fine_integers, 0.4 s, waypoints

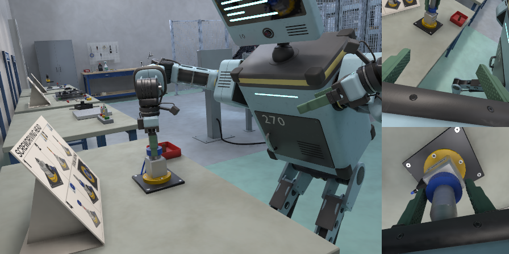R 512 -249 119, 0 0 -100, 50 87 0, 64. L 329 224 296, 15 -89 -42, -97 -21 9, 110. Base. Camera 1000 614 432, -59 -77 -24, -78 62 -7
51246,-24884,11940,8100,30349,-20,6395,32851,22403,29615,17236,-13175,10101,11000,0,0,0

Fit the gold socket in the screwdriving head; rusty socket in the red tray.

51234,-24879,11912,7966,30391,9,2395,32861,22399,29606,17236,-13173,10098,11000,-30,56,3
